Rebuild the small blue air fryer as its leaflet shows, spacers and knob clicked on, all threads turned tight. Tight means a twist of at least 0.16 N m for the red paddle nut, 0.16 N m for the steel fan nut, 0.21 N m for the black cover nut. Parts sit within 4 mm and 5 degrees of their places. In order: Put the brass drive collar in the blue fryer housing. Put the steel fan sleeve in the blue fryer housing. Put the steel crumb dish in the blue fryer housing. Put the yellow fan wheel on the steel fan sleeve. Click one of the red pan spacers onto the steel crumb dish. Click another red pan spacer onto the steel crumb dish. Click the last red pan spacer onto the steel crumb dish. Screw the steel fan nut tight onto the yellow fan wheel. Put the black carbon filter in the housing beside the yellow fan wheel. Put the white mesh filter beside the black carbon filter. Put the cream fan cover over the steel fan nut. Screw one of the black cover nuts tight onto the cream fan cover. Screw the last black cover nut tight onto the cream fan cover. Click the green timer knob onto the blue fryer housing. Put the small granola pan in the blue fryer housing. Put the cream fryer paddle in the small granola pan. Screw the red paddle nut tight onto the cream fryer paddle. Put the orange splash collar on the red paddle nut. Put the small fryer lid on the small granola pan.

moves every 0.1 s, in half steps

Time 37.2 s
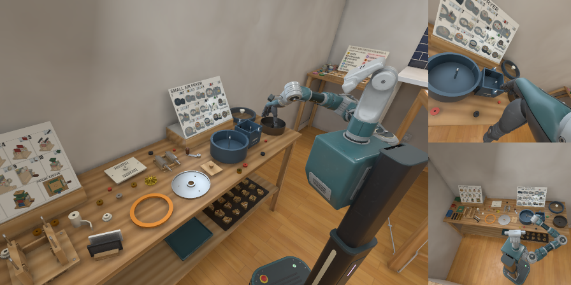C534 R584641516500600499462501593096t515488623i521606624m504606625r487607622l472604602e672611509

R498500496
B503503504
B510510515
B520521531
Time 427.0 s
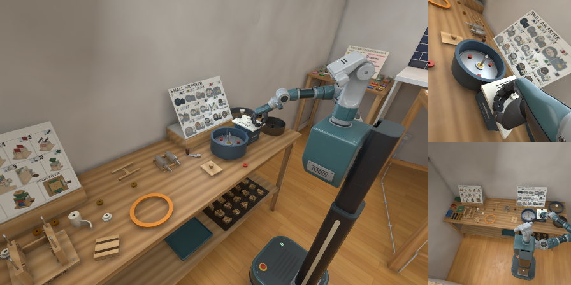C534 R580669554499600500401499514020t511530624i525563625m506566626r490542557l478542551e685609548

Rt500498500i500502500m501502500
Rt500498500i500502500m501502500
Rt501494500i499505500m500505500r500500501l501500501
Rt503495500i499506500r499500503
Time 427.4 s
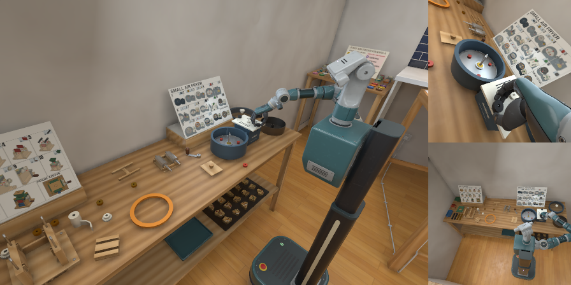C534 R580669554499600500401499514028t511525624i525567625m507570626r491541558l478541552e685609548

Ri499504500m499502500r499499503l501498505
Rt503499500r499499506
R500498496500496500500l500499503
R499498498502472499500r500500504l500500502
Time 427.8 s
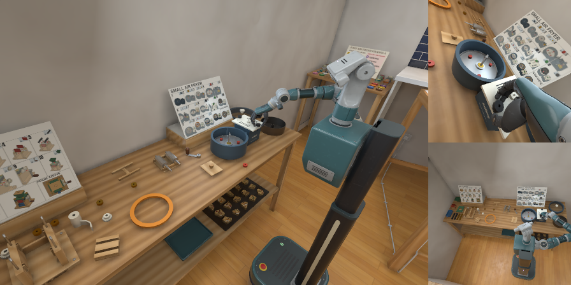C534 R580669554500600500401500511033t514523624i524570625m506571626r490540564l479539557e685609548

R500498500502444499500m500499500l500500502
R500498500502428499500r500500502
R499498498500424500500l500500502
R498498496501444502500
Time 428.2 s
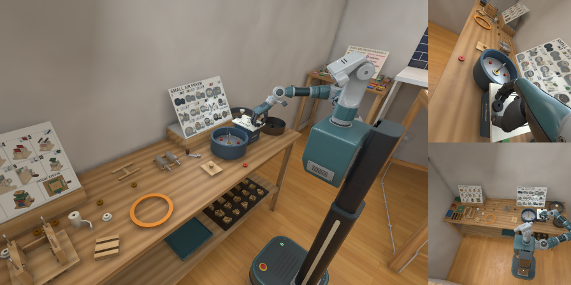C534 R580669554500600500407500462032t514523624i524570625m506570625r490540566l478539559e681611550

hold
hold
hold
Ri499499500m500498500
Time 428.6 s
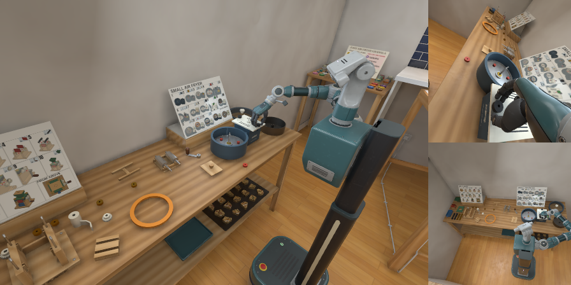C534 R580669554499600501409499458032t514523624i524570625m506570625r490540566l478539559e680611550

Rt501504501i499495500m500495500
R499498498m500495500
Rt501504500i500495500m500494500
Rt500506500i500495500m500494500
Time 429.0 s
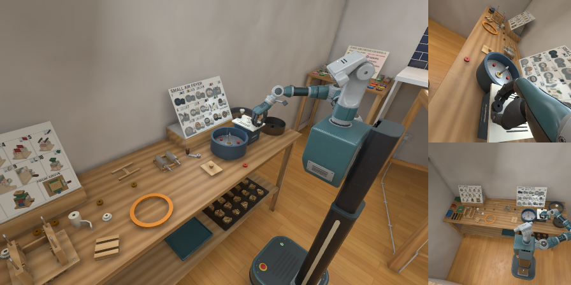C534 R580669554499600501409499458024t515527625i523565625m506565626r490540566l478539559e680611550

Rt500506500i500495500m500499500
R501500497t501509498i500497499m500496498
Rt502521493i499492497m499490495r500500497l501500498
Rt503531487i498486494m499484492
Ri498485494r500500497l501501497
